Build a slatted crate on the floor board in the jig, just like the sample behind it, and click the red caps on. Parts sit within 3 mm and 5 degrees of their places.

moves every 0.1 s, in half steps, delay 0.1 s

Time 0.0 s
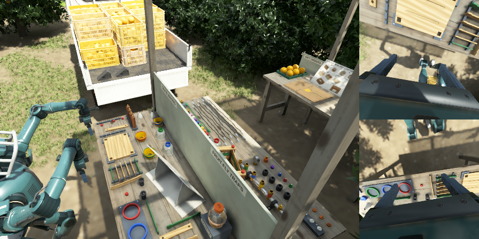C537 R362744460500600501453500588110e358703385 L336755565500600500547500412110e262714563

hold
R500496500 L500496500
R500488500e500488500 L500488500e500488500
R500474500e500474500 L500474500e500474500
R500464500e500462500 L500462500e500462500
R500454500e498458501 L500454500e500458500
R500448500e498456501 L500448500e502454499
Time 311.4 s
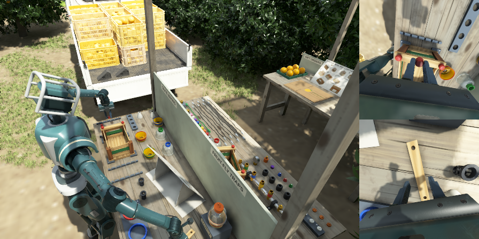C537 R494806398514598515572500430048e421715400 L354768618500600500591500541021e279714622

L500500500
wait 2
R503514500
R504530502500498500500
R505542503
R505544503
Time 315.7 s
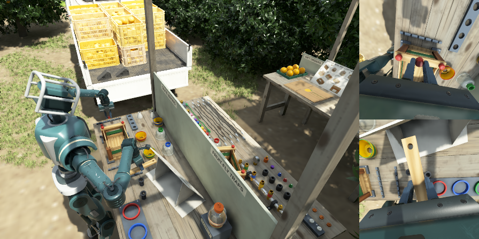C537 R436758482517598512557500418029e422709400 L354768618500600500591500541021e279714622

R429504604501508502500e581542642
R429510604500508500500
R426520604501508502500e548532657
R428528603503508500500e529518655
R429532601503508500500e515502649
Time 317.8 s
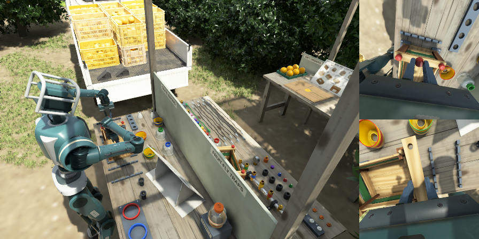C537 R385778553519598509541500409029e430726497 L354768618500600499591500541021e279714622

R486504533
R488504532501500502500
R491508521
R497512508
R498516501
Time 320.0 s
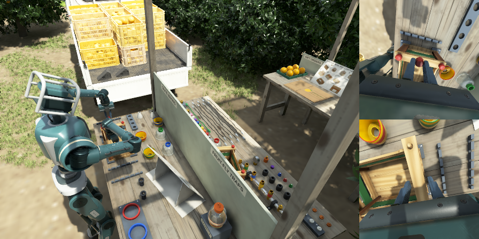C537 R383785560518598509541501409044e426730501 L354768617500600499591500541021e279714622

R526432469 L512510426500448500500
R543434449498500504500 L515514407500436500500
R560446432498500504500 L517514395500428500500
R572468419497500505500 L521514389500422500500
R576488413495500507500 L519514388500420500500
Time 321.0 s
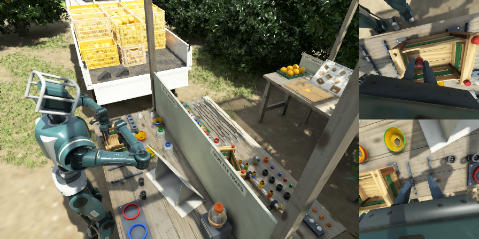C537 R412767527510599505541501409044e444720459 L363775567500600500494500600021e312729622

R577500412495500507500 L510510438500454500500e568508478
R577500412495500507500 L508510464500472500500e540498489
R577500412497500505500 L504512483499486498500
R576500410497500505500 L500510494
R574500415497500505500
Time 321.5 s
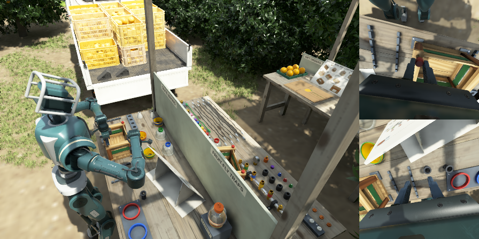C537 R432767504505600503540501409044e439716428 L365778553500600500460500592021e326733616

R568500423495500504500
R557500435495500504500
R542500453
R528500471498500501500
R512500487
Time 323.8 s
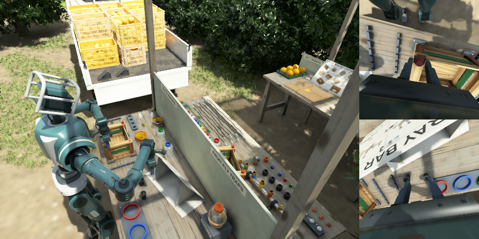C537 R450767484500600500540500409044e431713411 L365783552499600500460500592032e326736615

L500494500
L497486500498500501500
L496480498
L496478498
L497484497
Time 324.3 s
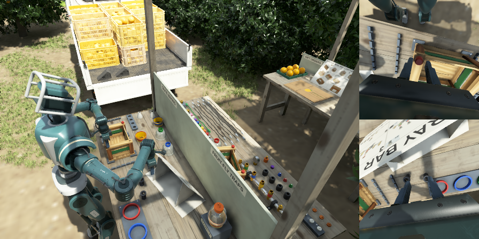C537 R450767484500600500540500409044e431713411 L365780552499600499460500592032e327735616

hold
hold
L500500500500500500476
hold
hold
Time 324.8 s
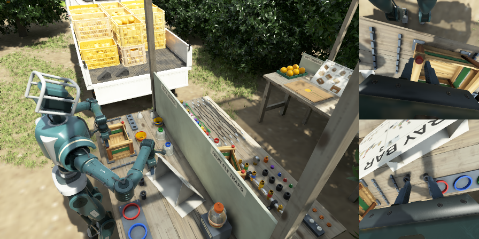C537 R450767484500600500540500409044e431713411 L365778551499600499460500592029e327734616

hold
hold
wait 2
L500508500
L500514500
L500512500
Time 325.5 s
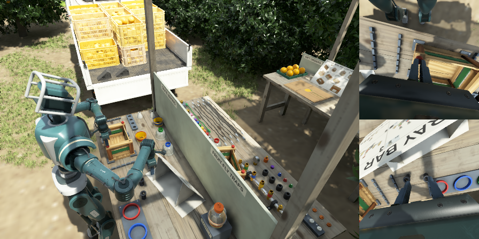C537 R450767484500600500540500409044e431713411 L365779551499600499460500592006e327734616

hold
hold
L500512500
L500520500
L498526501
L498532501
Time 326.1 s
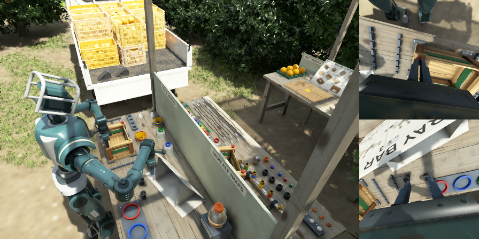C537 R450767483500600500540500409044e431712411 L365780551499600500460500592006e327735616

hold
hold
L498514501
L498496504500498503532
L490478522500492503500
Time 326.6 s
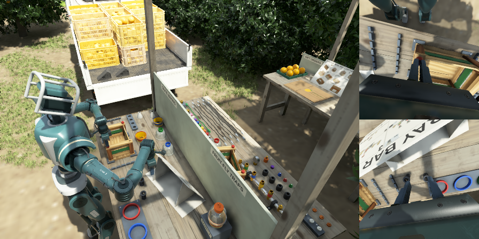C537 R450768483500600500540500409044e431713411 L365780551500600500460500592006e327735616

L480462544500484500500
L468466573500474500500
L458480595500464500500
L451490609500460500500
L450490610502460499500
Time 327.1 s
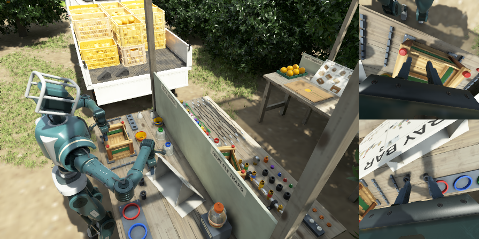C537 R450767484500600500540500409044e431713410 L359774566499600499444500583038e310729622

L449490613502460499500
L451492611501460502500
L452502613501460502500
L452512613500460500500
L453526610502460499500
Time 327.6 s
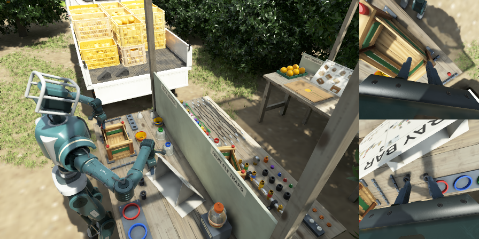C537 R450767484500600500540500408044e431713410 L345772595499600499418500557038e275716621

L453540604502460499500
L456552599501464502500
L458560598501464502500
L459564596500466500500
L459564596502466499500
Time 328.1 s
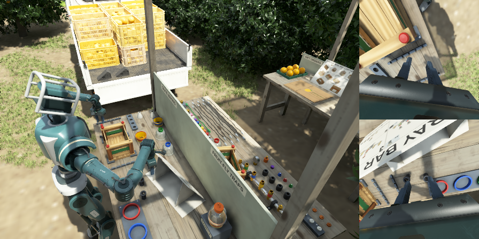C537 R450767484500600500540500408044e431713410 L333783622499600499403500525038e261709615

L459564596502466499500
L461564592503466500500
L464558584501468502500
L471548570500474500500
L478534551502482499500
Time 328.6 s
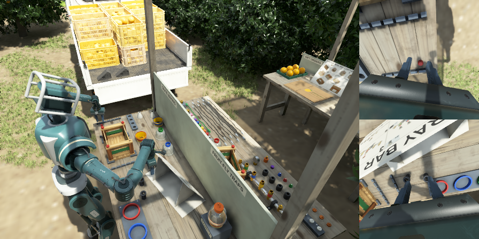C537 R450767484500600500540500409044e431713410 L322800647499600500400499495038e263712616

L485522534502488499500
L493512517
hold
hold
hold
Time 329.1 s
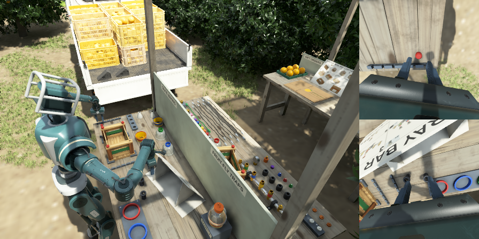C537 R450767484500600500540500409044e431713411 L319805655500600500401500485038e265714617

hold
L501516502
L503534500500498500500e518512508
L502548499
L503548500
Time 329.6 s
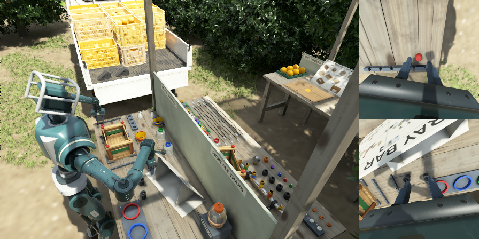C537 R450767484500600500540500409044e431712411 L319809655500600500401500485038e266716617

L500544500
L500534500
L500518500
hold
hold
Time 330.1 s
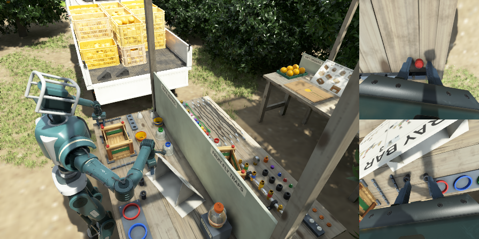C537 R450767484500600500540500409044e431712411 L319818655500600500401500484038e270720618

L500500500500500500462
hold
hold
hold
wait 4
L502484496
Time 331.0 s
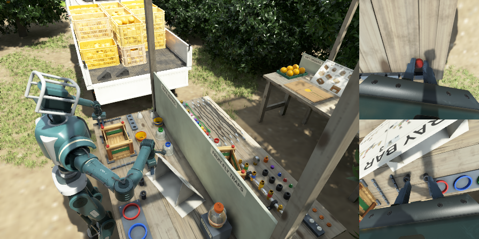C537 R450767484500600500540500409044e431712411 L319818655500600500401500484021e270720618

L509466489
L525450473
L543446455
L557438440
L564434431
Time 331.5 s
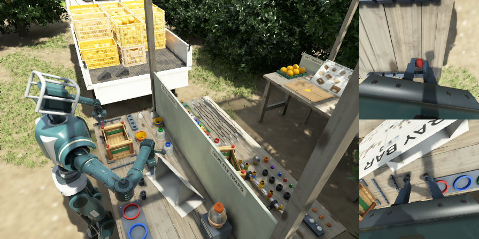C537 R450767484500600500540500408044e431712411 L323811651500600500401500484021e267716618

L567430428
L567430428
L567430428
L567432428
L567434428e547504518
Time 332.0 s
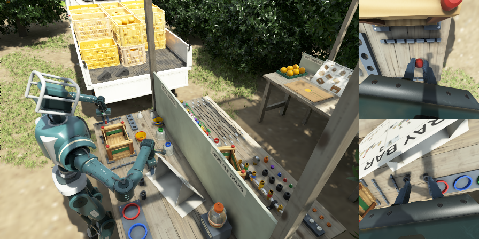C537 R450767484500600500540500409044e431712411 L342791631500600500401500484021e270716619

Re501494502 L567436428
L572442424
L575454419
L578470416
L581484414
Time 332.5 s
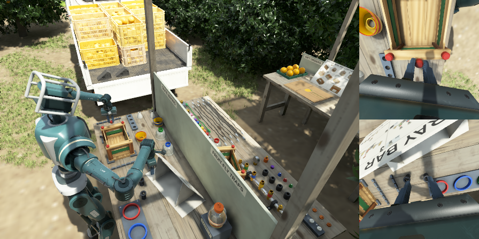C537 R450767484500600500540500409044e431712411 L358776614500600500401500484021e286718624

L583498415
L581508414500500500500
L583510412
L581510414
L580510415
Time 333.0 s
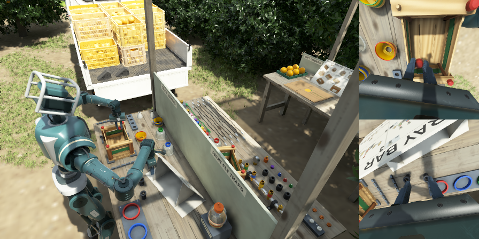C537 R450767484500600500540500409044e431712411 L382774589499600500401499484021e315725622

L575510419
L563508432
L549506450
L529510469
L514512485
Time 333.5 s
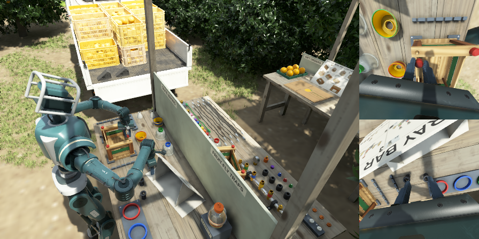C537 R450767484500600500540500409044e431712411 L400777570499600500401499484021e338729612

L505510496
hold
hold
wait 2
L500508497
L499518496
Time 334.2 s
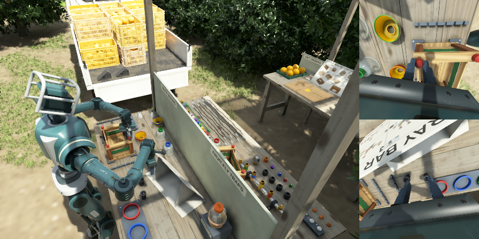C537 R450767484500600500540500409044e431712411 L402778568500600500401500484021e340730611

L500522497
L500520500
L500512500
hold
hold
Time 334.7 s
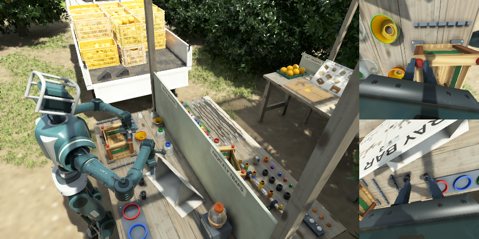C537 R450767484500600500540500409044e431712411 L402783567500600500401500484021e340732610

L500500500500500500512
hold
hold
hold
hold
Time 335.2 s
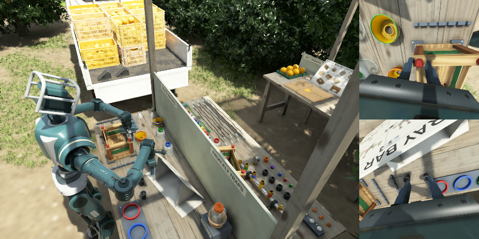C537 R450767484500600500540500409044e431712411 L402783567500600500401500484033e340732610

L500490500
L500482500
L500478500
L500482500
L502488499498500501500
hold
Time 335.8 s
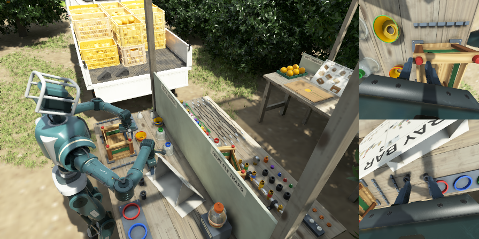C537 R450767484500600500540500409044e431712411 L402779567500600500401500484033e340731611

hold
L500500500500500500476
hold
hold
hold
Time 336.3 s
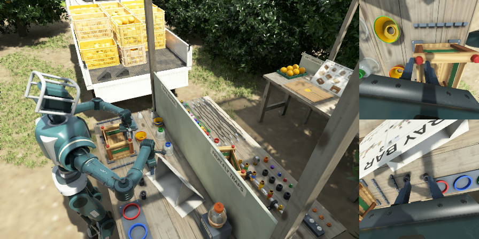C537 R450767484500600500540500409044e431712411 L402778567499600499401499484027e341730610

hold
hold
hold
L500508500
L500514500
L500512500
